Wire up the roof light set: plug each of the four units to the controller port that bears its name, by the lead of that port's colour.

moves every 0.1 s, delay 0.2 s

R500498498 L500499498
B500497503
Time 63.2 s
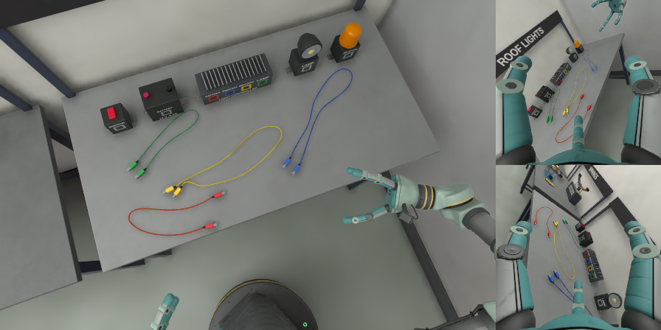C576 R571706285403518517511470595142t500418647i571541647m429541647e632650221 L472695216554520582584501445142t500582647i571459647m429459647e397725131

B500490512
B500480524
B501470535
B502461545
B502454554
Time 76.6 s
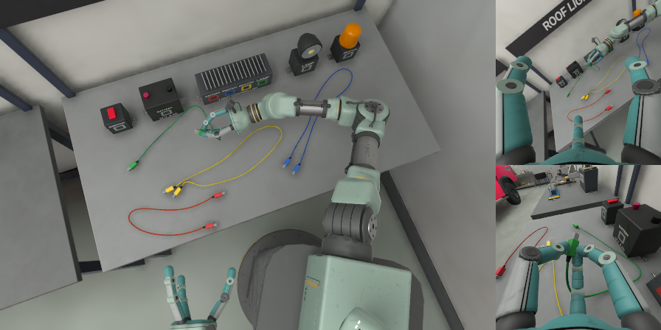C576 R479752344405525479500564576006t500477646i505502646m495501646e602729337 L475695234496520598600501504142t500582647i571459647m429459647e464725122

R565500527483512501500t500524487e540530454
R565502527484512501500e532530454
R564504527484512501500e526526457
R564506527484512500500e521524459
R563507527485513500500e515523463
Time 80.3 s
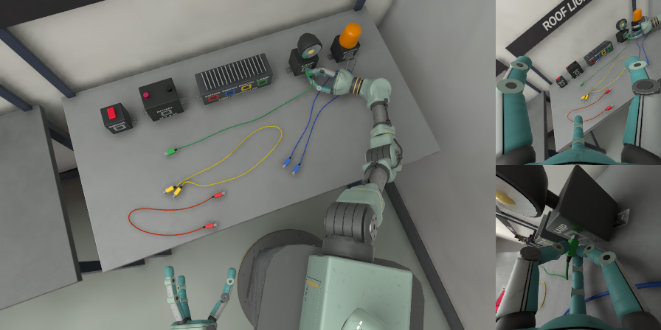C576 R568778405411523538524597495007t500477646i504502646m494502647e613750315 L475695234496520598600501504142t500582647i571459647m429459647e464725122

Rt500524487i470483472m532483472
hold
Ri470483473
hold
R498498502
R496498504
R494498506
R493498508
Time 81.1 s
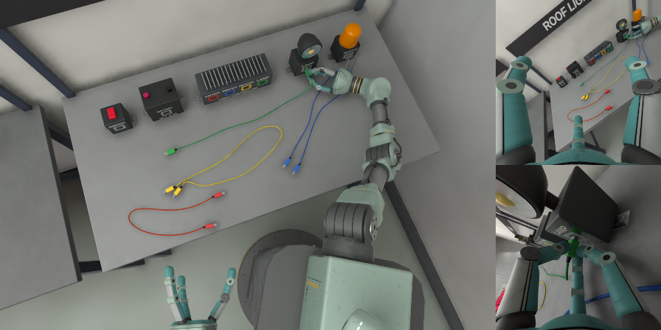C576 R567778406410523538524597496006t500478646i504502646m494502647e612750315 L475695234496520598600501504142t500582647i571459647m429459647e464725122

R493498508
hold
Rt500523488
hold
hold
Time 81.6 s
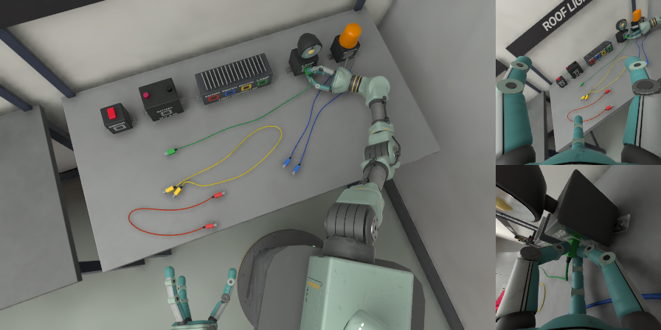C576 R567778407410523538523597496006t500478645i504502646m494502647e611749317 L476695234496520598600501504142t500582647i571459647m429459647e464725122

R498498502
R501498500
R501498498
R501498497
R501498497
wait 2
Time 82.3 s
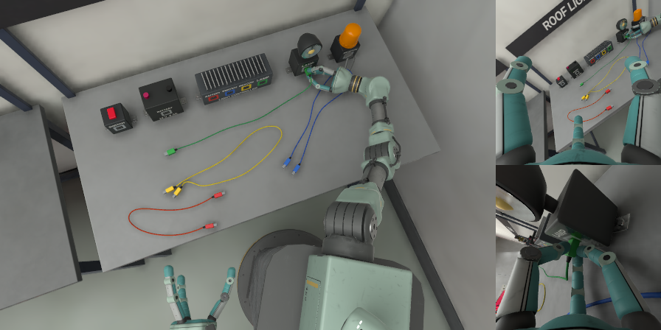C576 R567778407411523538523597495006t500478645i504502646m495502647e612750316 L475695234495520598600501505142t500582647i571459647m429459647e464725122

Rt500502498i488493490m514494490
Rt500488500i506504500m495504500
Rt500487499
Rt500487499
R501498498t500498501
Rt500504501
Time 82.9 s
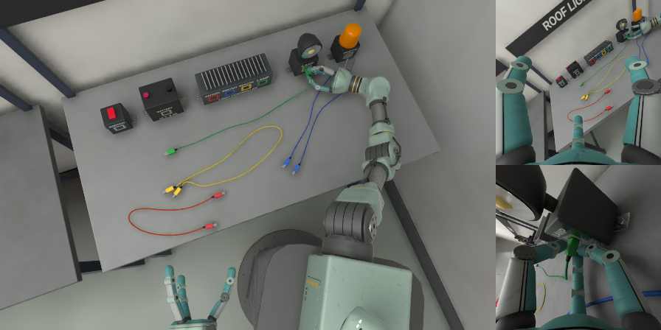C576 R567778406411523538523597495020t500467645i509505646m491505646e612750315 L475695234496520598600501504142t500582647i571459647m429459647e464725122

Rt500506501
Rt500504501
hold
hold
hold
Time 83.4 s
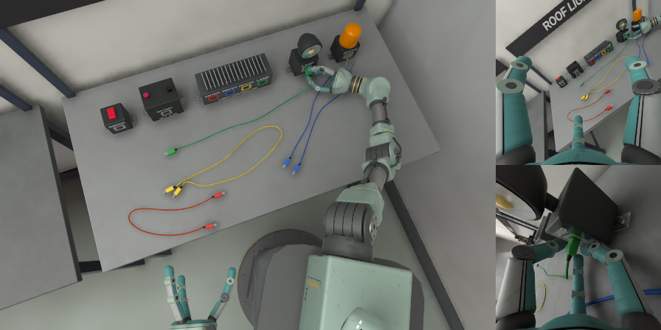C576 R567778406411523538523597495020t500469646i510506646m490506647e612750315 L475695234495520598600501504142t500582647i571459647m429459647e464725122

hold
R514497494
R525493488501499500500e510499491
R527482480505497497500e517500484
R519469476509493494500e521498480
R506465475513490490500
R497469476515488489500
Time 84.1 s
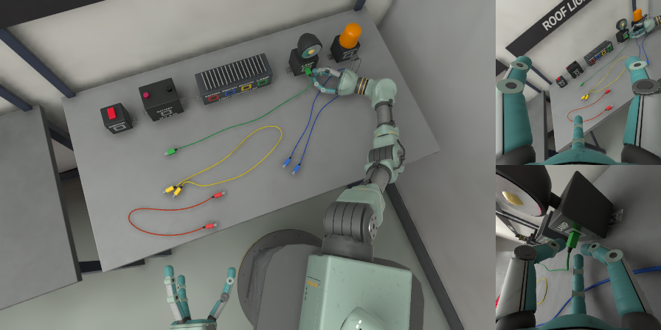C576 R574775402410524537525597499020t500470647i510506646m490506647e617749310 L475695234496520598600501504142t500582647i571459647m429459647e464725122

R490474477516486488500
R485478477516486489500
R481479476516485489500
R478481474516485489500
R473482472516484489500
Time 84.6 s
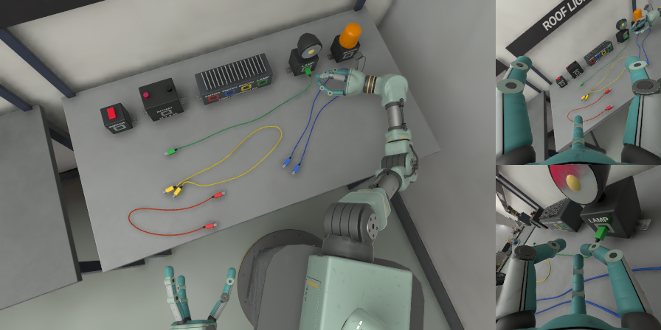C576 R571764392409532527539589525020t500470647i510506646m490506647e624747306 L475695234495520598600501504142t500582647i571459647m429459647e464725122

R470483471515483490500
R465484470515483490500e500499501
R462486469514482491500e497500503
R458487467514482491500
R455488465514482492500
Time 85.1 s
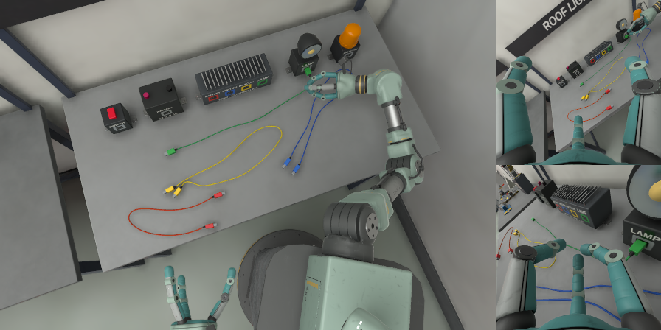C576 R558757380411543514543573553020t500470647i510506646m490506647e626746305 L475695234495520598600501504142t500582647i571459647m429459647e464725122

R452489464514482492500
R449491463514481492500e489500514
R447492462514481493500e484500519
R445494461514480493500e480500522
R443495461513481494500e477499525
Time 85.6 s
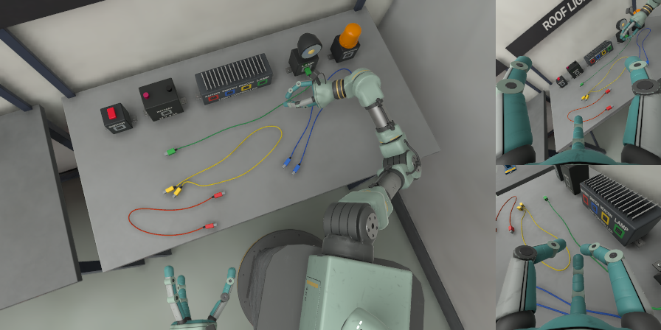C576 R538754366415553500534554577020t500470647i510506646m490506647e622745310 L475695234495520598600501504142t500582647i571459647m429459647e464725122

R442497460513481495500e476493529
R442499460513481496500
R442500460513480496500
R442501461513480497500
R442503461513480498500
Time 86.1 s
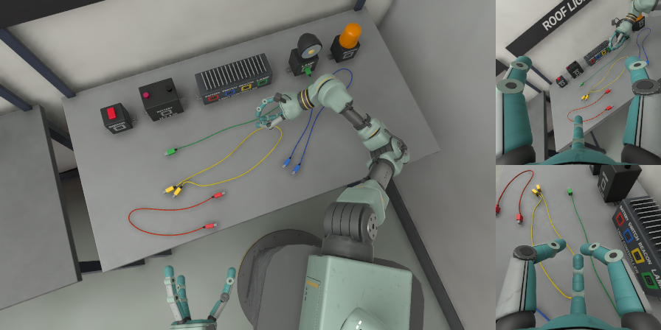C576 R513753349422561488513535593020t500470647i510506646m490506647e612743322 L475695234495520598600501504142t500582647i571459647m429459647e464725122

R442505461513481499500e452492532
R442506461513481499500e448492530
R443507462514480500500e445491528
R444508463514480501500e443491524
R446511464514480502500e442496517
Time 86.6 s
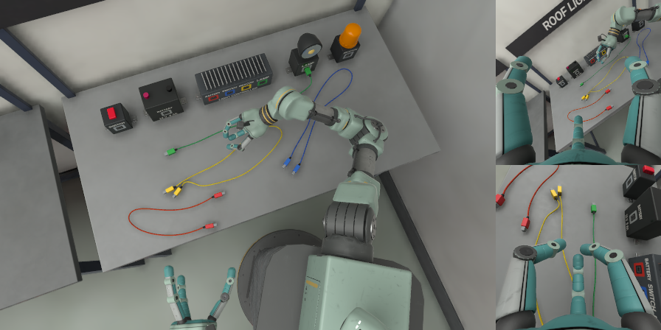C576 R487756333429567478486517598020t500470647i510506646m490506647e592739336 L475695234495520598600501505142t500582647i571459647m429459647e464725122

R448512465514481503500e441504509
R452514467515481504500e443513500
R456515469515481505500e447521492
R461516471516481506500e453525485
R466517473515482507500
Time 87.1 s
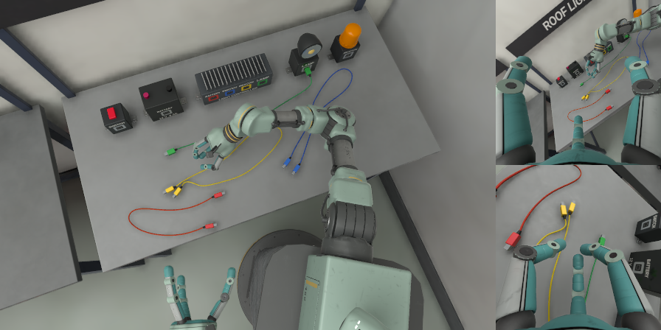C576 R465762319434570474458495591020t500470647i510506646m490506647e569741339 L475695234495520598600501505142t500582647i571459647m429459647e463725122

R474515478513486506500
R483512483510489505500
R491506490507494503500
hold
R500499498501499501500
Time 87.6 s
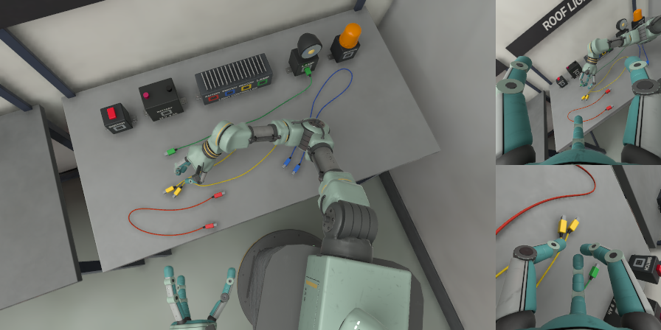C576 R452769309435571472441475577020t500470647i510506646m490506647e557749334 L475695234495520598600501504142t500582647i571459647m429459647e464725122

R501499499
hold
hold
R496502492500499500500
R492507486
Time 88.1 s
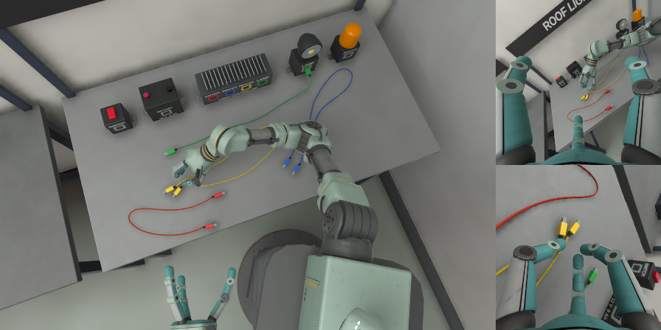C576 R451769309434570473440473575020t500470647i510506646m490506647e557749333 L475695234496520598600501504142t500582647i571459647m429459647e464725122

R489513480500498500500
R489518480500498500500
R491518483
R494517489
R498514494e496512489
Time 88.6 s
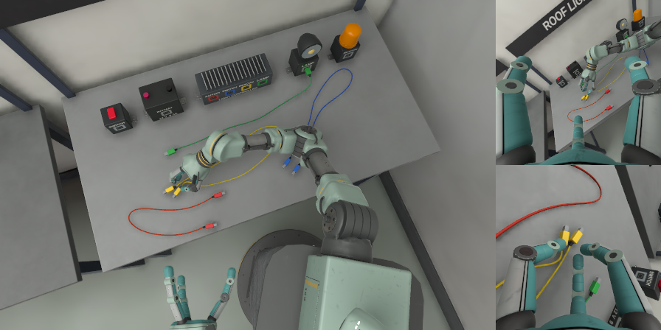C576 R447774303435570471438473574020t500470647i510506646m490506647e552754329 L475695234495520598600501504142t500582647i571459647m429459647e464725122

R500512497e499510491
R501507499e499507494
hold
Rm498501501
Rm497501502
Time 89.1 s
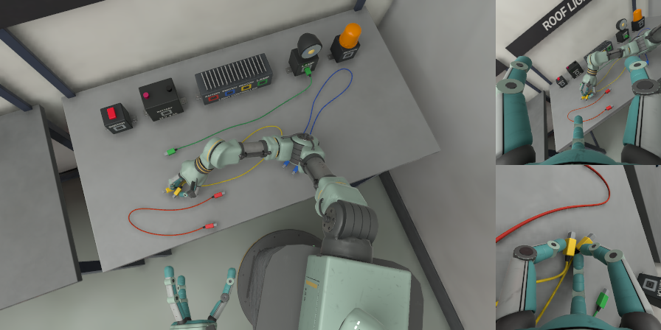C576 R446780301435570471438473574019t500470647i510506646m491506646e552757326 L475695234496520598600501504142t500582647i571459647m429459647e463725122

Rm495501503
Rm493501503
R501500499500499500500t500505500i496498500m504497500
hold
Rt500505500m507497499
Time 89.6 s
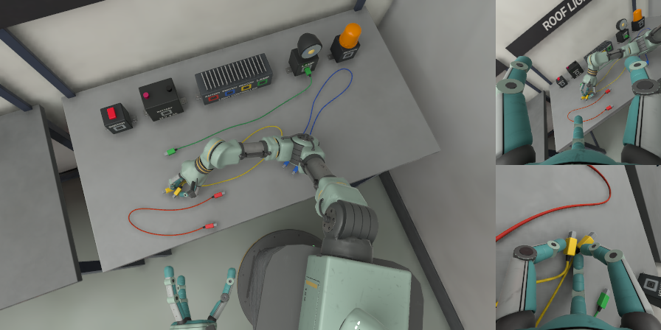C576 R446780301435570471438473574021t500470647i510506646m488506648e552758326 L475695234496520598600501504142t500582647i571459647m429459647e463725122

Rt500505500i499500500m506497500
Rt500503500
Rt500506498i491495496m508495495
R500498499t500507497i489494495m509494493
R500495499t500507497
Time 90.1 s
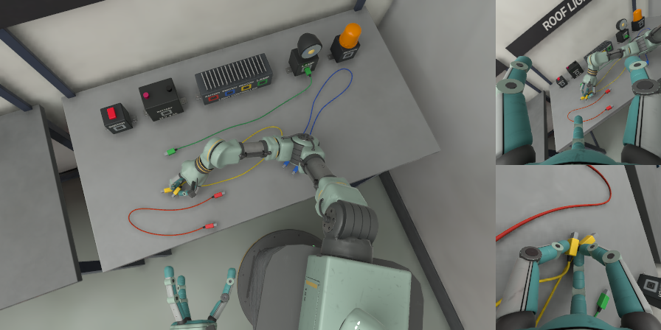C576 R446780301435570470437473573012t500476647i509505647m495504649e552757326 L475695234496520598600501504142t500582647i571459647m429459647e463725122

R500486499t500508497i490495495m510494494
R501474499i489495494m511494493
R501464499t500509496i489494493m513493492
R501459499t500510496i488494492
R501458499t500511496i487493492m515492491e487480513
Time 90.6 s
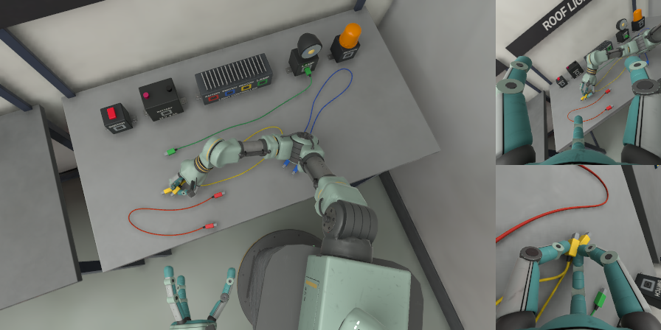C576 R446775301435570470437473573008t500477647i506503647m495503647e551754329 L475695234496520598600501504142t500582647i571459647m429459647e463725122

R501458500t500512496i486493491m516491490e487480512
R501462499t500512495i485492490m517491489
R501466500t500513495i484491490m518490488
R501476499t500514494i483491489m519490487
R501485499t500515493i482491488m520489486
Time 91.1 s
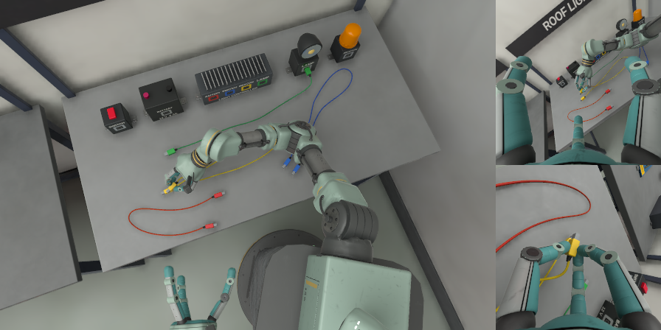C576 R446759301435570470437473573007t500477647i506503646m495502647e546745334 L475695234496520598600501504142t500582647i571459647m429459647e464725122

Rt500516493i481490487m520489485
R501497499i480489486m521488484
Rt500517492i479489485m522488483
Rt500518491i478489484m523487482
Ri478488483m524487481
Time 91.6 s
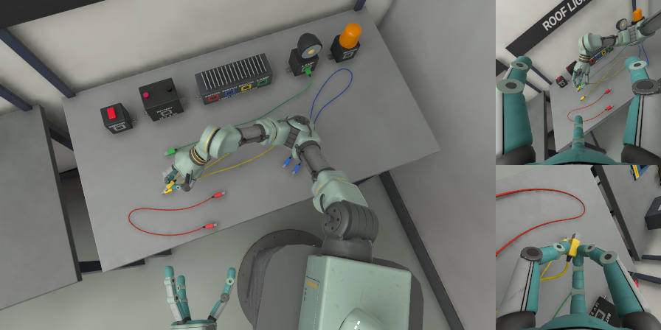C576 R446754301435570470437473573007t500478647i506502646m495502647e546743336 L475695234496520598600501504142t500582647i571459647m429459647e464725122

hold
B497498498
B490492491
B479483482
B468475473
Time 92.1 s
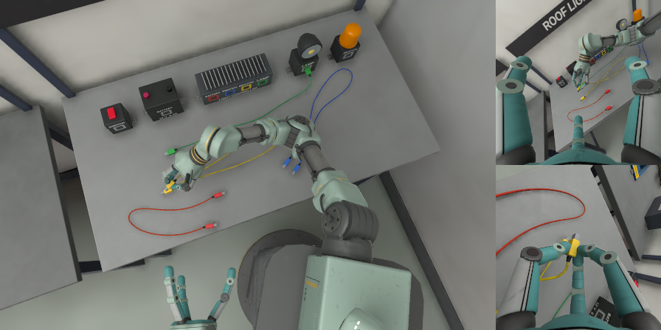C576 R447755302436571471437473573006t500478646i506502646m495502647e549743337 L475696234496520598600500504142t500582647i571459647m429459647e465725124

B459469466
B453465461
B450463459
B450463459
B454466461
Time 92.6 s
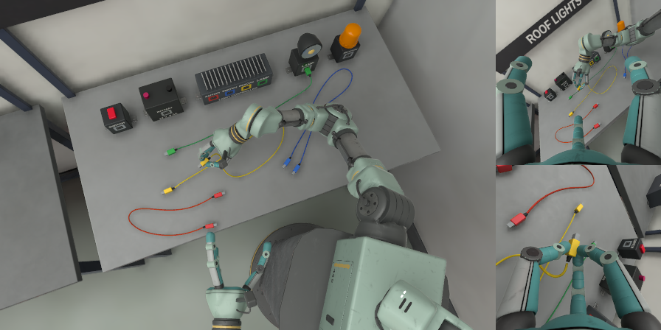C576 R483754325432570478446473580006t500478646i506502646m495502647e591743349 L504695255508520598600501492142t500582647i571459647m429459647e480725148

B460471466
B469477473
B479484482
B490492491
hold
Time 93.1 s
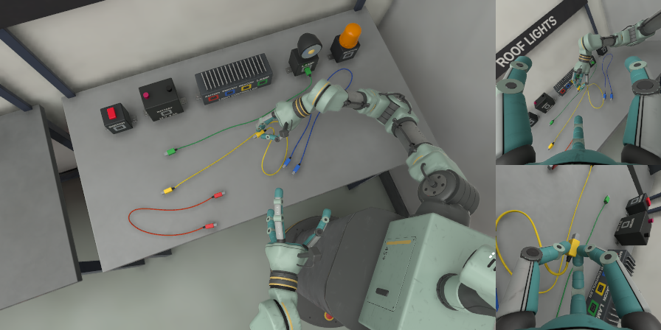C576 R523754345430570487457473586006t500478646i506502646m495502647e627743354 L535695273519520596598501480142t500582647i571459647m429459647e496725167

hold
hold
hold
hold
hold
